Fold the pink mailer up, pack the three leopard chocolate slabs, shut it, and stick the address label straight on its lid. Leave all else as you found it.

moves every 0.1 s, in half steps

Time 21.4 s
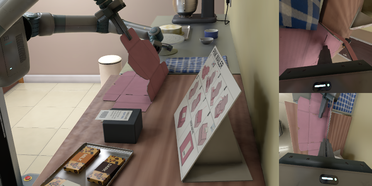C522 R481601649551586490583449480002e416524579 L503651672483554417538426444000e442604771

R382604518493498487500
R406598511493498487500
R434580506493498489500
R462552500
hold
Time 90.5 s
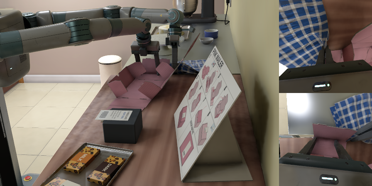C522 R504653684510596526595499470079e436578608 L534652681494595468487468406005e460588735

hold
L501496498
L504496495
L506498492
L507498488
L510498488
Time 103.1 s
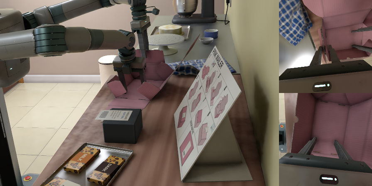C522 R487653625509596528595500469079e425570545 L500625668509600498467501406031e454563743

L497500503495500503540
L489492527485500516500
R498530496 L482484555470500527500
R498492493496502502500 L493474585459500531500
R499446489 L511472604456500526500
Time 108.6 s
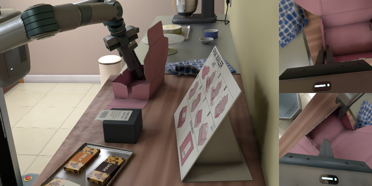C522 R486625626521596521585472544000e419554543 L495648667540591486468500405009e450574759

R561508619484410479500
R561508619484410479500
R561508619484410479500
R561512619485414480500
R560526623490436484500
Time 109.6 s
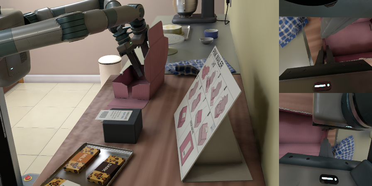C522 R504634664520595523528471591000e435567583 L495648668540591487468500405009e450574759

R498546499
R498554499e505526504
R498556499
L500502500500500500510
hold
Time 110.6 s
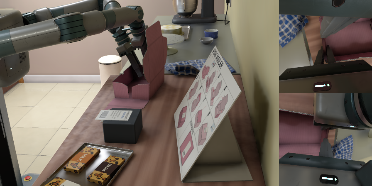C522 R504635664522594526528468591000e435568581 L494649668541590487468501405013e450575759

hold
hold
hold
L503500500
hold
L504500501
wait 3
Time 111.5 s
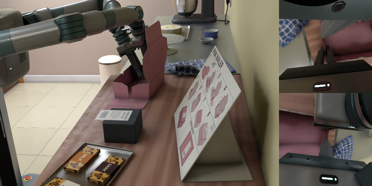C522 R504635664522594526528468591000e436568581 L495648668540591487468501405013e450575758

R500512500 L503502500499500502488
R496476492
R481460459487502503500
R461450415482502503500
R440446377477502502500
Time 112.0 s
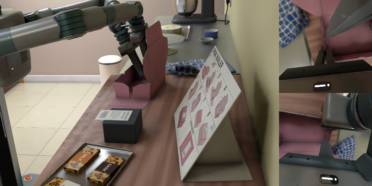C522 R502630657520596519529475592000e434564579 L496648668540591486468500405009e450574759

R432458355476502504540
R435472352481502508540e466456403 L496508499
R439484350486502511540 L497514500500500500500
R443496348490500515521
R444502347493500515500
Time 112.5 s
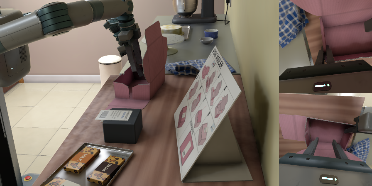C522 R490626628515598509531487594061e427555559 L495648668540591486468500405009e450575759

R445508345495500516500 L497516500
R445508345497500516500
R447508346497500516500e445514394
R447514349497500516500e442516399
R450542364e448524412
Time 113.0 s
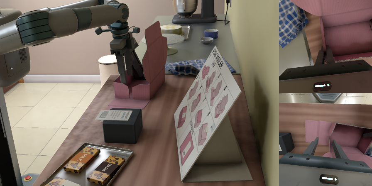C522 R481627601506600507531491595061e417557536 L495648668540591487468500405009e450575759

R455576384498500509500
R458606399
R462614413
R472584436
R482548465
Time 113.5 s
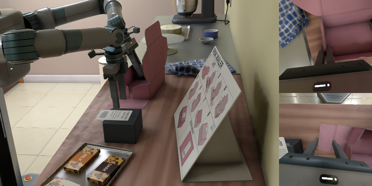C522 R473646580502600507532493595061e408567521 L495648668540591487468500405009e450575759

hold
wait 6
R499498502
hold
hold
R500520503
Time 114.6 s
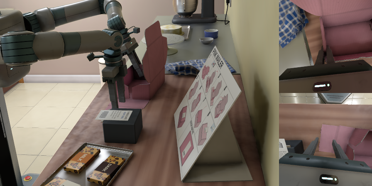C522 R472647579502600506532493595061e407568520 L495648668540591487468500405009e450575759

R500540503
R500546503
R499536502
R499520502
R499508502501500498500
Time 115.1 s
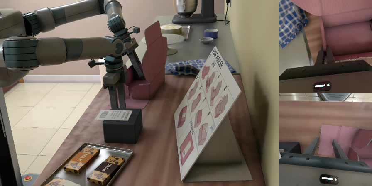C522 R472653580502600506532493595061e408572520 L495648668540591487468500405009e450575759

R502502510
R506502518
R509502528e519500521
R509500530e521494525
R507492526e516490521
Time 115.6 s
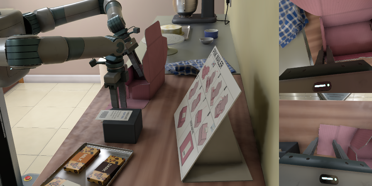C522 R473654582502600505532494595063e409571522 L495648668540591487468501405009e450575759

R507478526e510492513
R507462529e507488511
R506450533e509480515
R509444543
R511440553
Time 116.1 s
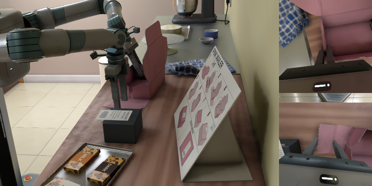C522 R474646584502600504532496595064e411567524 L495648669540591487468501405009e450575760

R517444565
R521452576
R523468580
R521484573
R507504536
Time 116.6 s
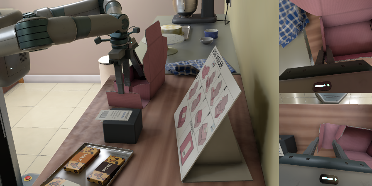C522 R478636596502600504532496595062e416561533 L495648669540591487468501405009e450575759

R494520495
R483538461
R477548446
R473544432
R471538425e453524437
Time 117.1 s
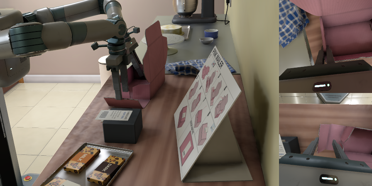C522 R475640587503600505531495595061e412564527 L496648669540591487468501405009e450575759

R475552436
R481566454
R490564484
R501544508502500501485
R506500521
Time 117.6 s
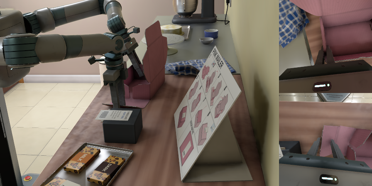C522 R473651581502600507531493595046e408570521 L495648668540591487468501405009e450575759

R509470528498500499479
R511458537489500494500
R511476547479500488482
R511486550479500488500
R504508539485500493493
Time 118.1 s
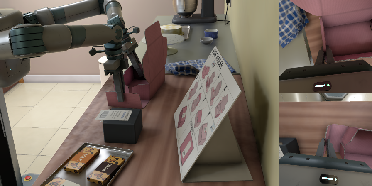C522 R475644590508600500532498595006e412565527 L495648668540591486468500405009e450575759

R501510527494500498494
hold
hold
R495510503499498502500
hold
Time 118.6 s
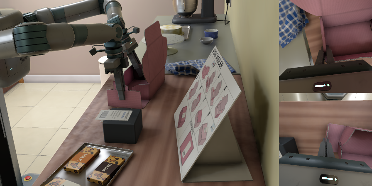C522 R476645591509600498532499595003e414564530 L495648668540591487468500405009e450575759

hold
hold
R496508502
hold
hold
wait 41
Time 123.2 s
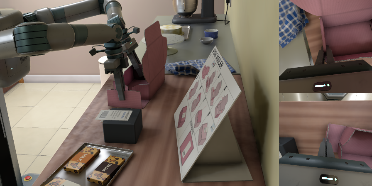C522 R475645592509600497532500595002e414564530 L495649668540591487468500405009e450575759

R499488504e504490508
R501468508
R503450515
R505440522
R508442532 L498514499
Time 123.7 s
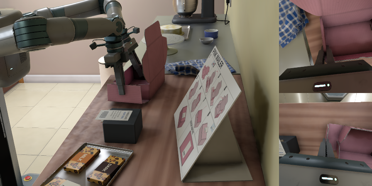C522 R476639593508600496532501595002e415560532 L495649668540591487468501405009e450575759

R509442540
R512446548
R514452555
R518462561
R517470565
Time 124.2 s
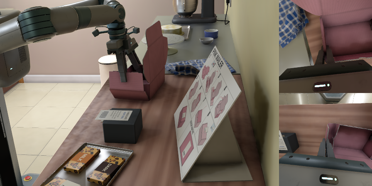C522 R479628601508600495532502595003e417555539 L495649668540591487468501405009e450575759

R518482566
R517492562e523494547
R512500548e518500535
R506508531503498500527
hold
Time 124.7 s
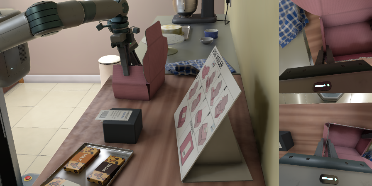C522 R481626610508600496532501595029e421553548 L495649668540591487468500405009e450575759

hold
hold
R494494498506500499540
R473484486523500503500
R450472467540500504500
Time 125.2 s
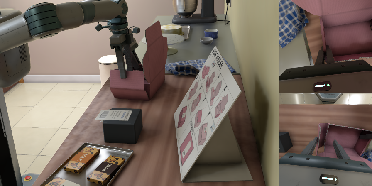C522 R480626610508600502531496595070e421553546 L495649668540591486468500405009e450575759

R440464434551498500500
R445464406552498493500
R451470389550500489500e378558339
R456478382547500487500
R458488381547500487500
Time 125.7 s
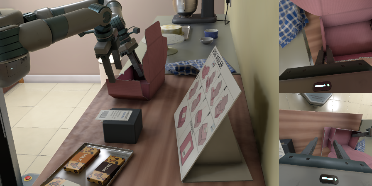C522 R470620591513593535529463588070e400563515 L495649668540591487468500405009e450575759

R459502385541500487500
R466540403530500491500
R476578434
R497604495e490556487
R516602554e537540517
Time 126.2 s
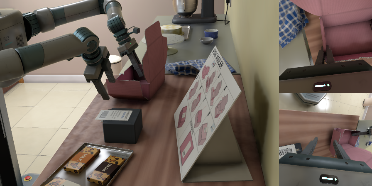C522 R465629577517585550527447580070e381578499 L495649668540591487468501405009e450575759

R532564598e568512540
R537524617500500500500
R534494607
R526486585
R516492554
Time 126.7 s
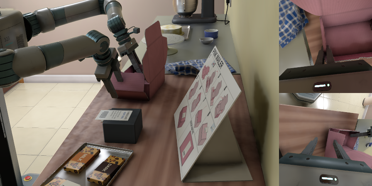C522 R471635596517585550527447580070e394578507 L495649668540591487468500405009e450575759

R509496528
hold
hold
R499500502
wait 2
R506500528
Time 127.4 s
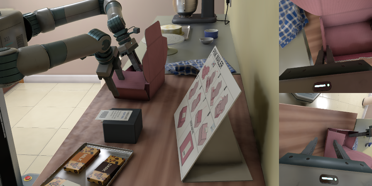C522 R472635599517585550527447580070e397578509 L495649668540591487468500405009e450575759

R514500555
R521502582
R527506591497500500500e565490560
R527510591494500501500e567486567
R525512584490500502496e567482573
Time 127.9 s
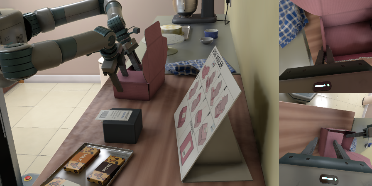C522 R476635612517585550527448581070e406577517 L495649668540591487467500405009e450575759

R518516561479500506500e565472578
R511518537466500511494e563456587
R504524514454502512500e561444596
R502530507448502510492
R500538503446502503500
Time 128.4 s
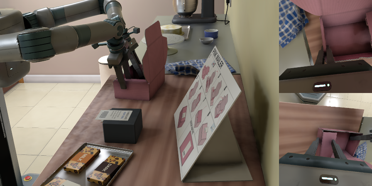C522 R478638619512594532530466589054e418567534 L495649668540591487468501405009e450575759

R497542503450502495493
R497546497452504487500
R497548497458504479492 L498512496498500499517
R498542493466504472500 L498510499
R497538495477502468490 L500502497
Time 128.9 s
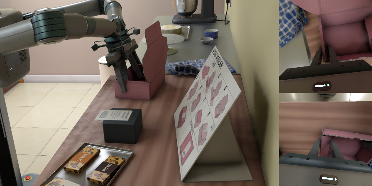C522 R478647618519598495532498595040e425559549 L495650668540591487468500405026e450576759

R494520488484502469500
R490512487490500471490 L494482498
R489506481492500478485 L485450503
R491502482495500483490 L476410504
R490498484496500489491 L470378496e487432500
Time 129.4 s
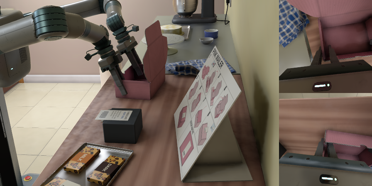C522 R477649616537592487532500595014e424557550 L494644669540590486468500405026e449573760

R490494487496500492493 L469374478500500503500e494426482
R492494491498500496495 L478400441494502513500
R495496493498500496495 L487432405489504527500
R497500497 L494462377480508543500
L498486369476510552474
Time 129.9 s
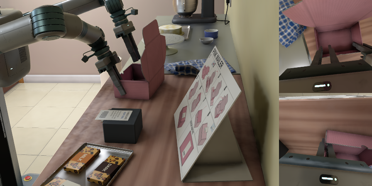C522 R476649614540591487532500595008e423556549 L490627660533593483467495406026e451563752

R498498499500500500500 L497498364476510552500
L492502360478508544500
L490504353486504527500e538522374
L485510349491502514500e531512366
R497496500 L479526352e523510370
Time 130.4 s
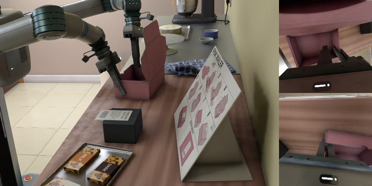C522 R476649614540591486532501595008e423556549 L490627630502595469468472410000e459568730

Re500496503 L471540364
L476546403
L483544448
L494538482
R497498503501500498509 L497536497
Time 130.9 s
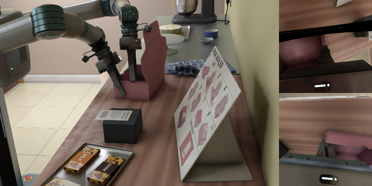C522 R476649614539591486532500595008e423555549 L486634612502595469468471410000e461570715

R499494504498498496500 L496544502
L496552502
L496552502
R499494504500498500510
hold
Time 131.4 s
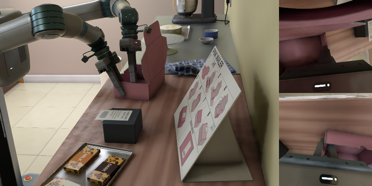C522 R476648614540591486532500595019e423555549 L487635612503594466468469411000e462572716

hold
hold
hold
R501500498500500500492
hold
